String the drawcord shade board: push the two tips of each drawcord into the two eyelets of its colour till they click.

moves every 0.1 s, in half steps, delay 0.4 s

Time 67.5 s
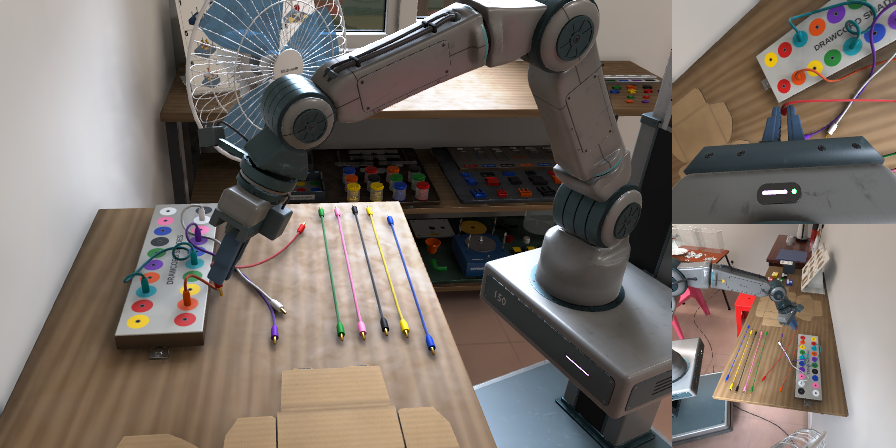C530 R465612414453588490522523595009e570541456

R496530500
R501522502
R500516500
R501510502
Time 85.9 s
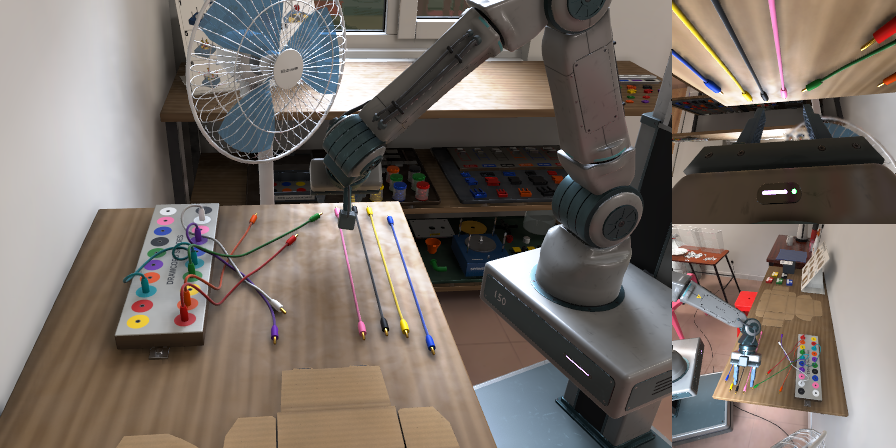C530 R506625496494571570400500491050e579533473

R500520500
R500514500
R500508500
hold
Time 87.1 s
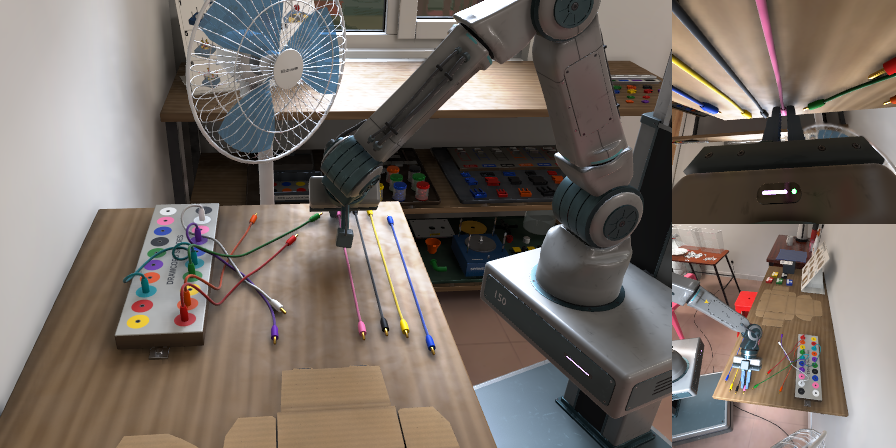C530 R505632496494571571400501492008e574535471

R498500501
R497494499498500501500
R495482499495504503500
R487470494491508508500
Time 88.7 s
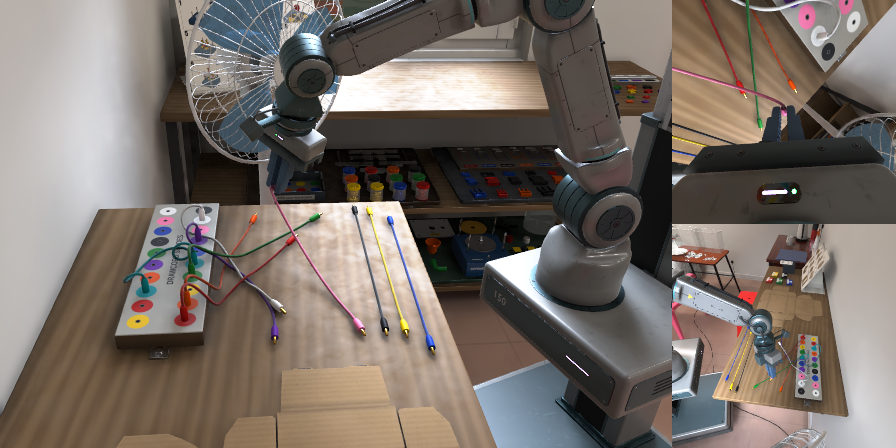C530 R476614483474594521428467561009e576534479

R447520474461536533500
R465528481474524523500
R482530490487512513500
R495528496
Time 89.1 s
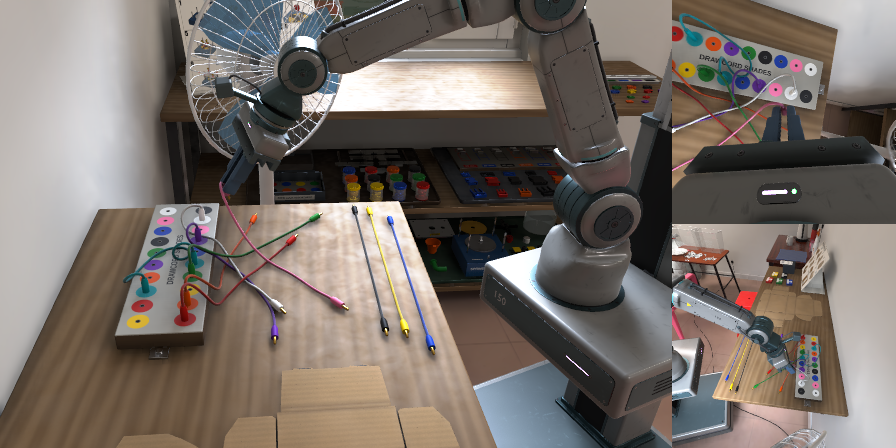C530 R458612475445584497470483594009e573535480

R500524500
R500518500
hold
R502504499
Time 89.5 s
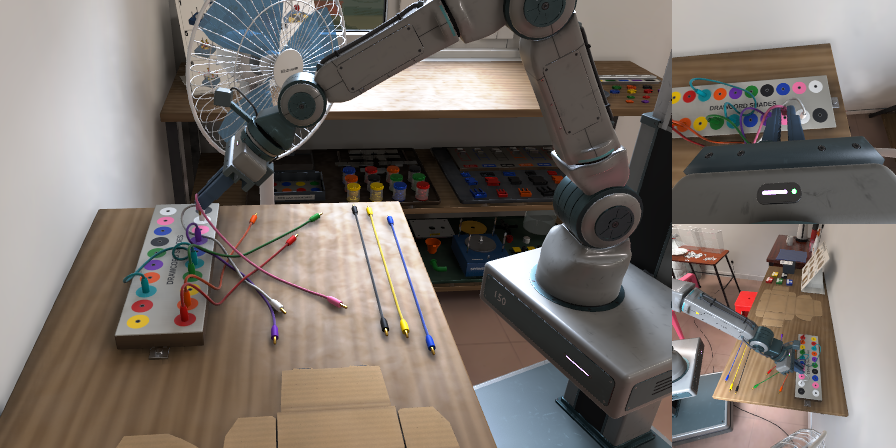C530 R449617471430571493490500600009e570536479

hold
hold
hold
R499504498497500499500
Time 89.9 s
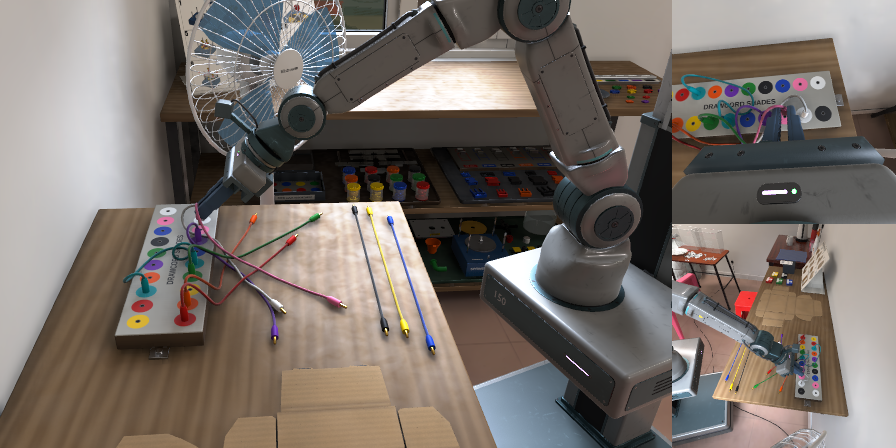C530 R449621471430571494491500600009e568537479

R501508497
R500510500497500499500
R501510502
R501510502
R501510497
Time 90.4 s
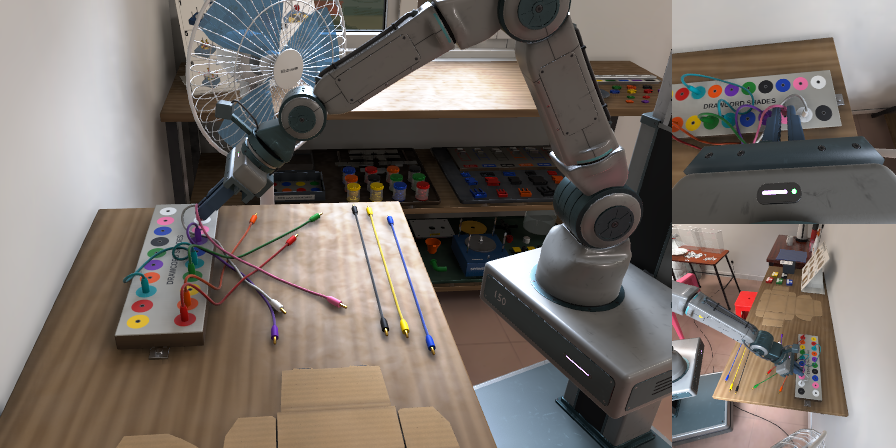C530 R449621470430571493491500600009e568537480

R500512500
R500516500499500498500
hold
hold
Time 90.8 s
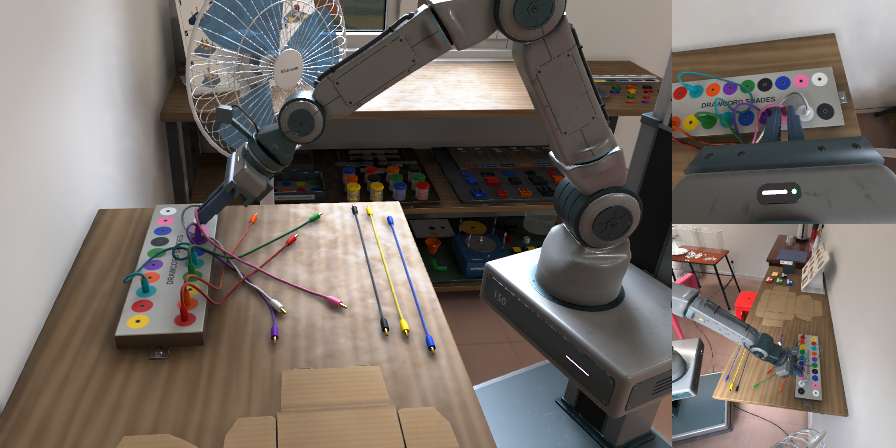C530 R450623470430571492491502600009e567538481

hold
R500514500
R500520500500500496500
R502526499501500495500
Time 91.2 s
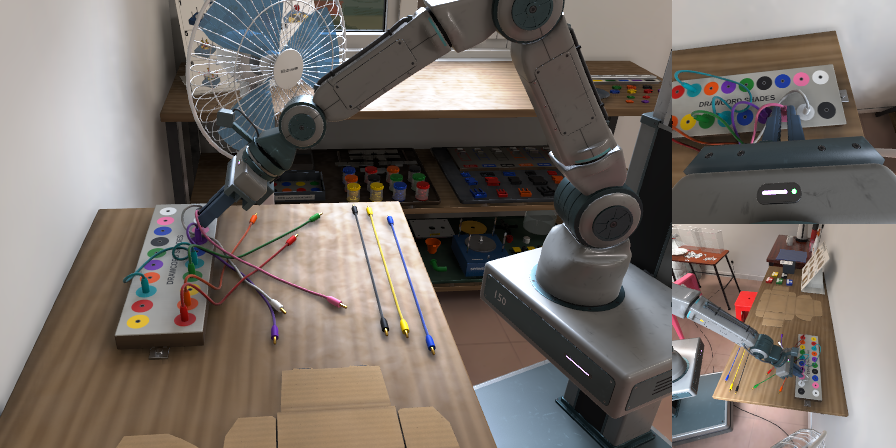C530 R450624470430571492491502600009e566538481

R502530499
R501530497500500493500
R501524497
hold
R502522499
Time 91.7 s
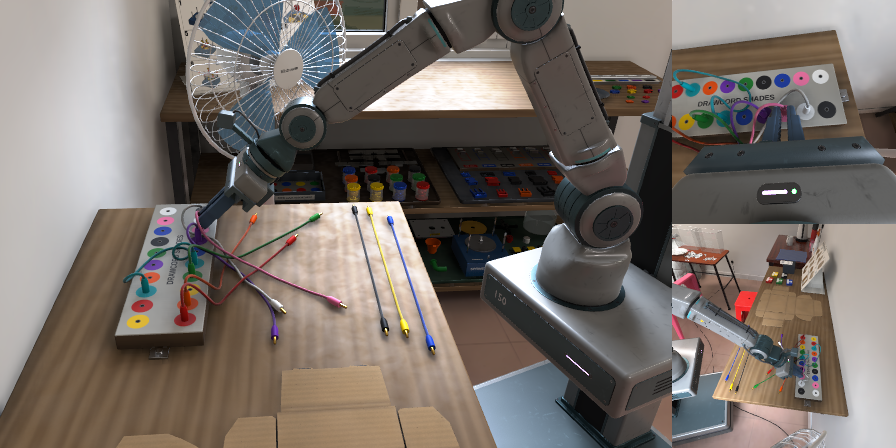C530 R450625471430571493491502600008e566538481

R502514499500498496500
R501506497501498497500
R499502498499500498500
R499498498500500500500
R499496498
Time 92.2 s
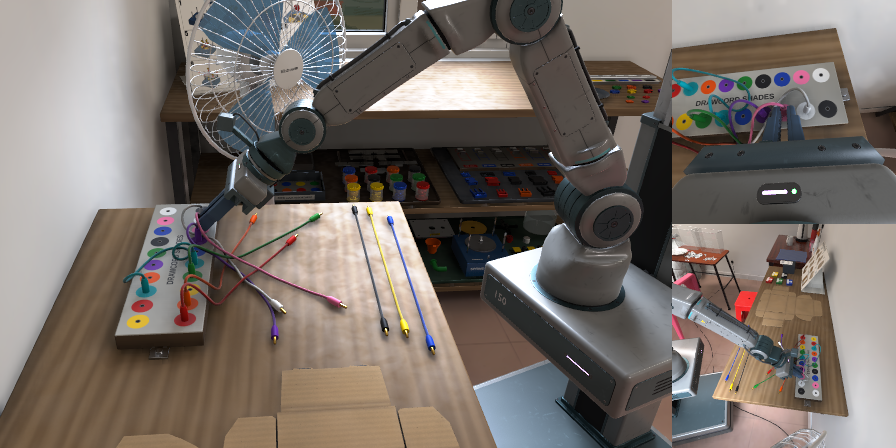C530 R450626471430571492491502600008e566539480

hold
hold
R499496498498500501511
hold
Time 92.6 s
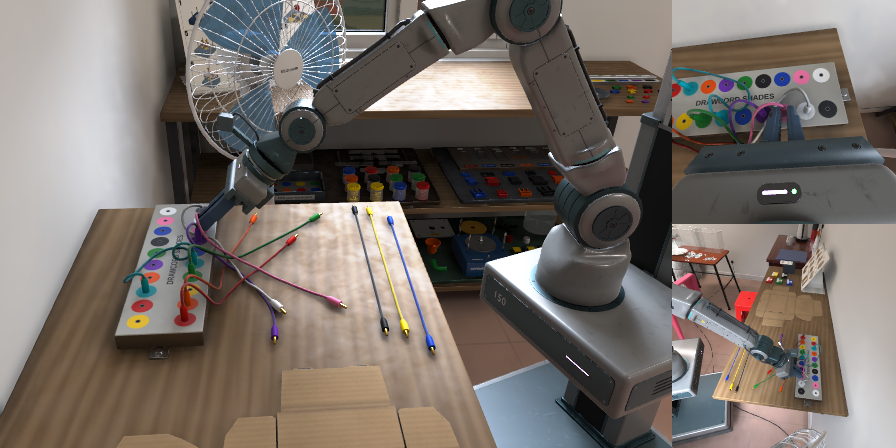C530 R450626471430571492491501600008e566539481

hold
hold
R504498502
R508492502
R514484501
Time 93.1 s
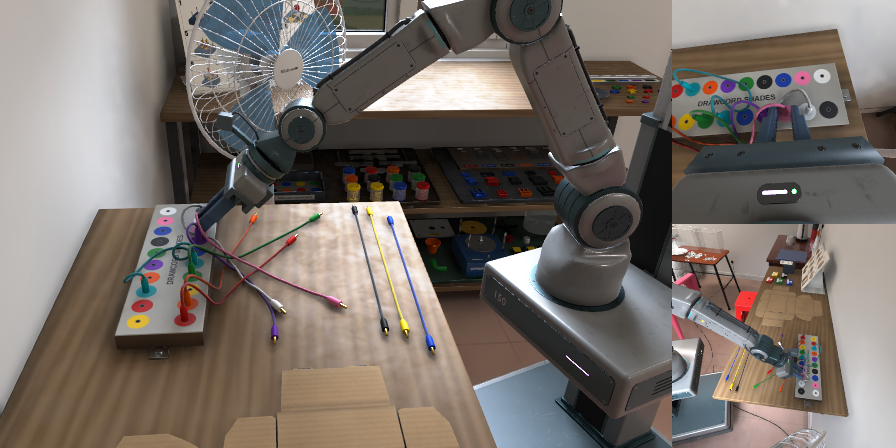C530 R449625470430571492491502600019e566538481

R520478502502498499500
R533472508507494493500
R548470517517484485500
R567472525532470476500
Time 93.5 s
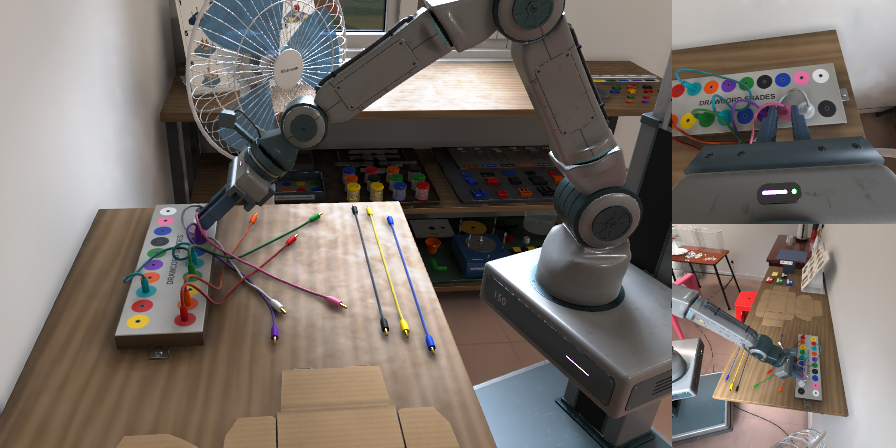C530 R450624470430571492491502600019e567538481

R583480536548458464500
R593488541558448453500
R599496547565440446500
R603502550571436443500
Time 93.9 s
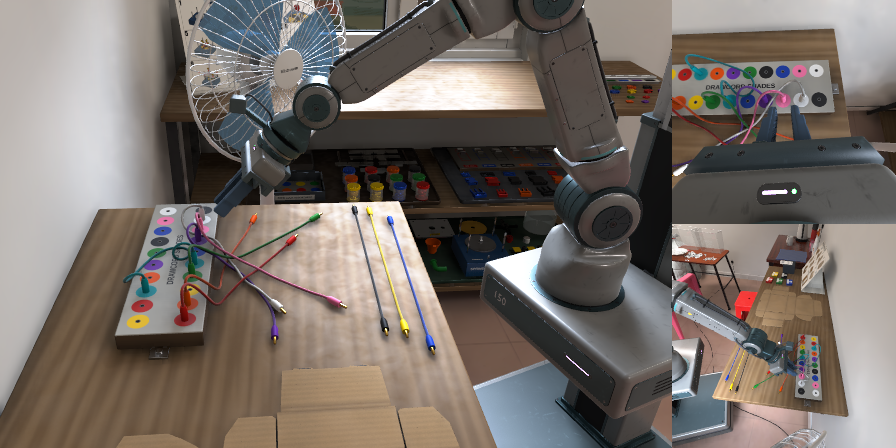C530 R458619472436576493483495598019e574534482

R605502549574434441500
R605504549574434441500
R603508550572436442500
R597514548568440447535
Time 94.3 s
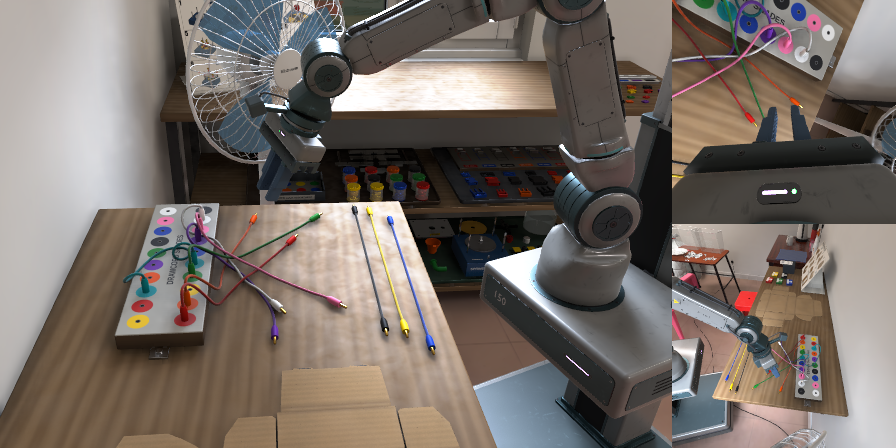C530 R478616481464593509442470576019e581531482

R589518542561446451500
R570522534549456461500
R549524522534470472500
R528522511520482483500
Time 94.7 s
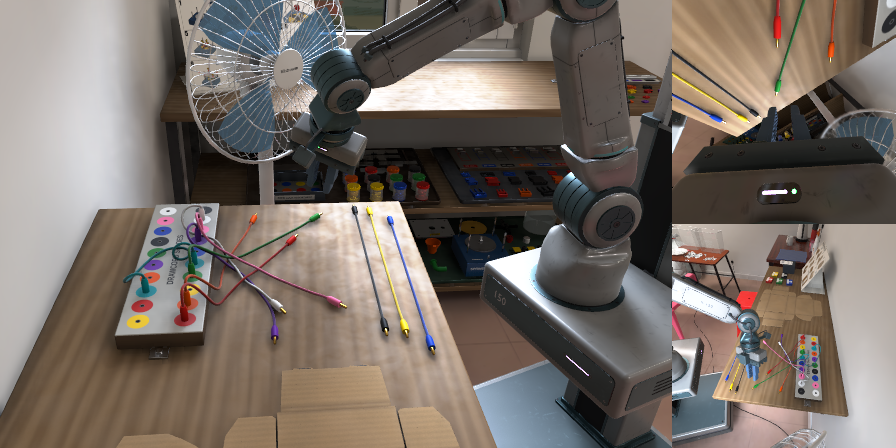C530 R499617491490588546406477524019e584530479

R512522504
R503518501
R500514500
hold
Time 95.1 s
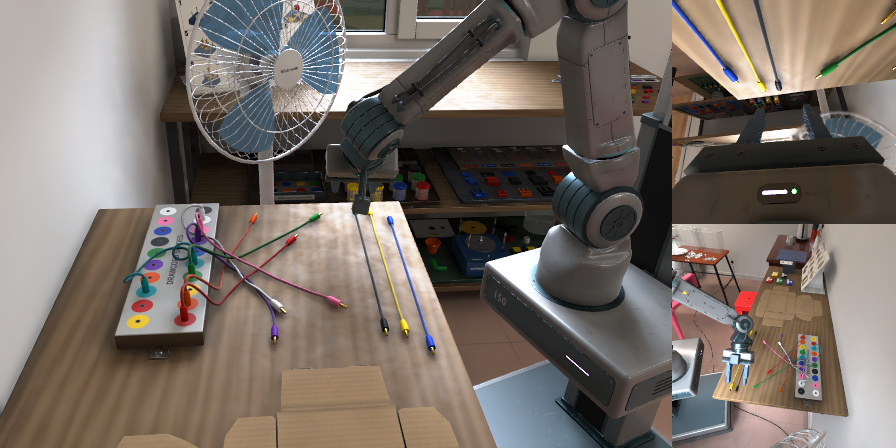C530 R512622497494572569400499492054e587530477

hold
R500502500
hold
hold
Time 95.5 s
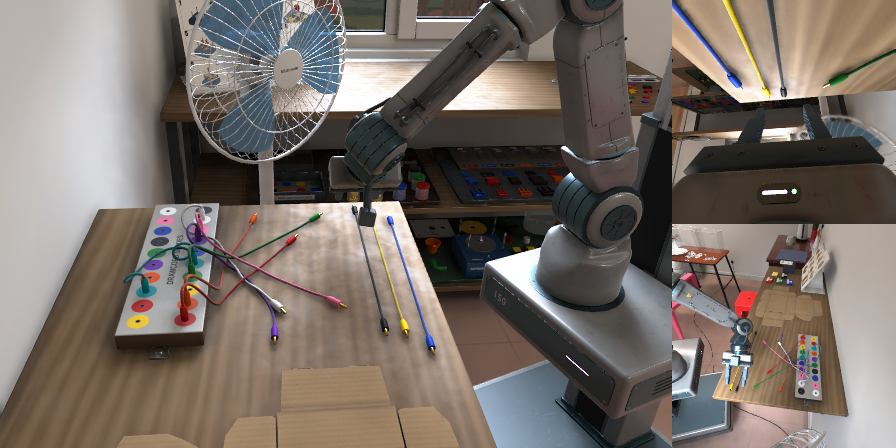C530 R513625498494571570400501491054e585530476

R500504500500500500461
R498510501
R497518499
R497524499
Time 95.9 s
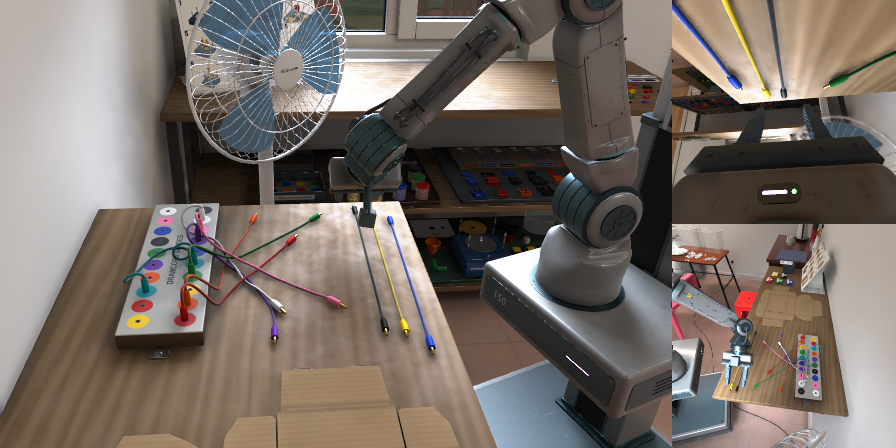C530 R513625498494571570400501491054e585530476

R500526500
R500524500
R500520500
R500516500
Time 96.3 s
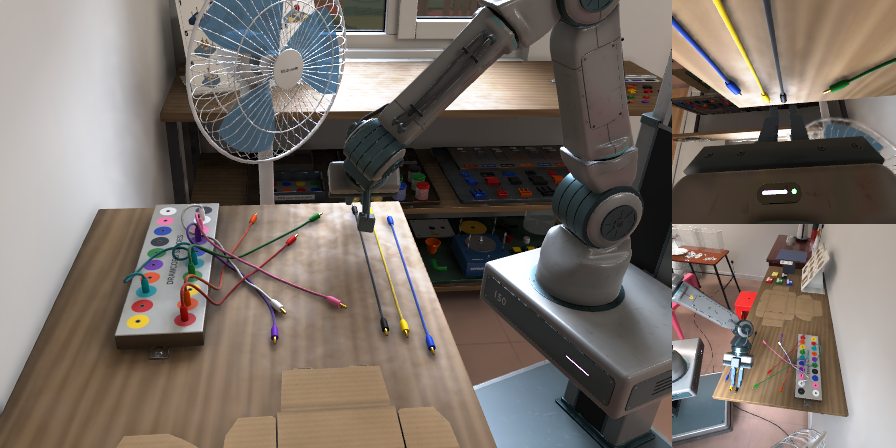C530 R513628498494571570400501491015e583531476

hold
hold
R500506500498500501485
hold
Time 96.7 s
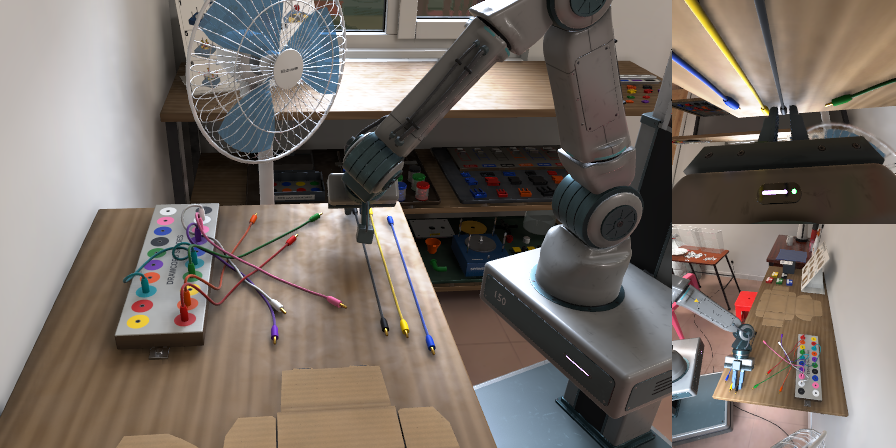C530 R513632498494571570400501491015e580532475

hold
hold
hold
hold
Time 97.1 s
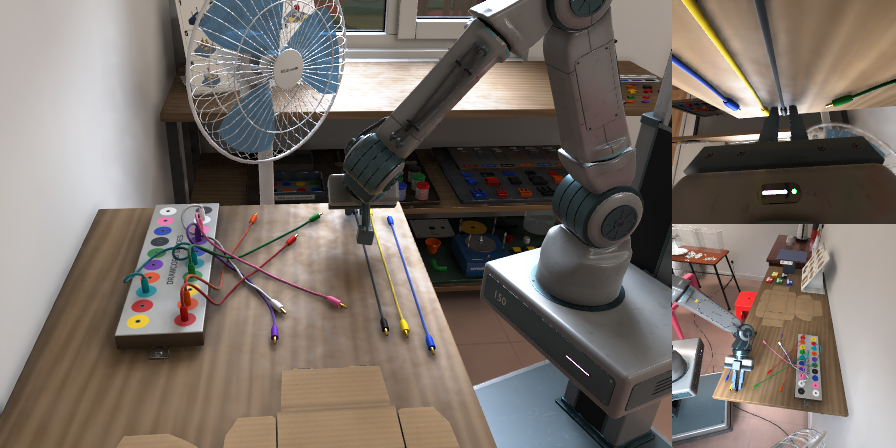C530 R513632498494571570400500491009e580532475

R497500499
R496494500
R493482500495504503500
R485470498491508508500
R464462494480518517500
R443458490469530526500
R423456489455542537500
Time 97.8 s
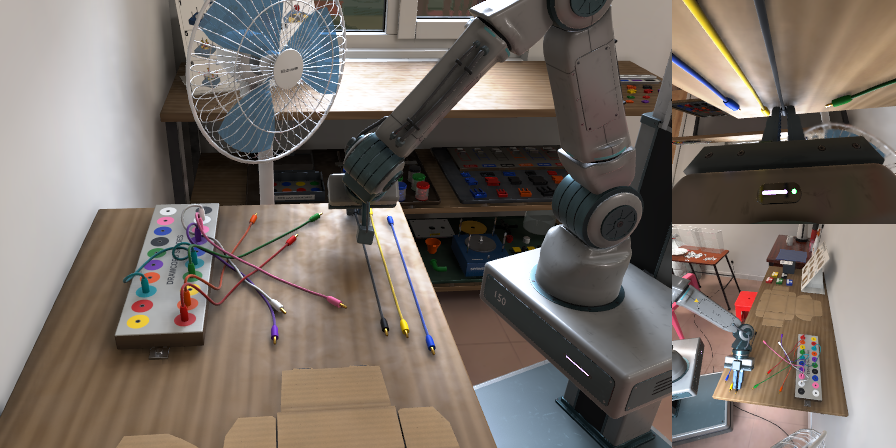C530 R513632498493571570400500491009e580532475

R406456485445550545500
R396456484440554548500
R391458480437556550500
R390464481435558554500
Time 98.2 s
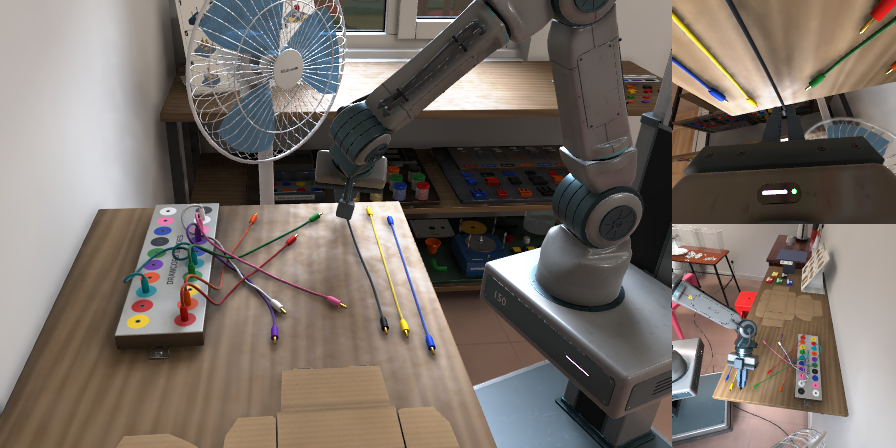C530 R506625496493579561401489504009e582531477

R390472481435560554500
R391484482435558554500
R395494482438556552500
R405504483443552549500
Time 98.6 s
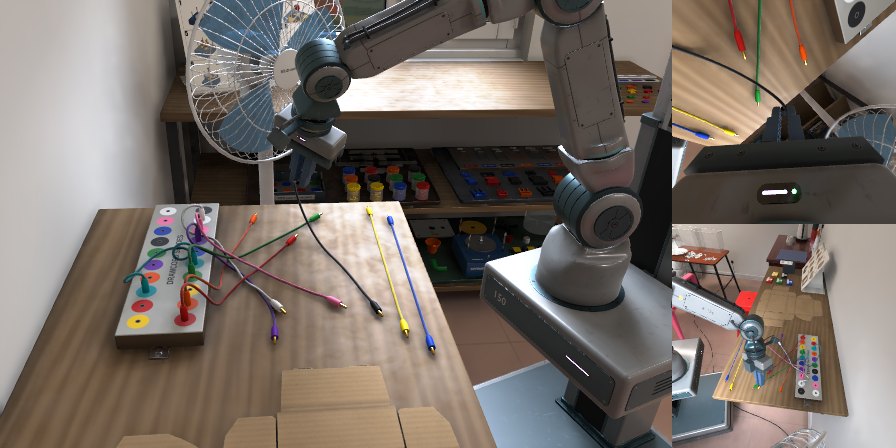C530 R485616493481594529419468549009e579532481

R417512483449546543500
R438522486461534533500
R457526491473524521500
R479530492486512511500
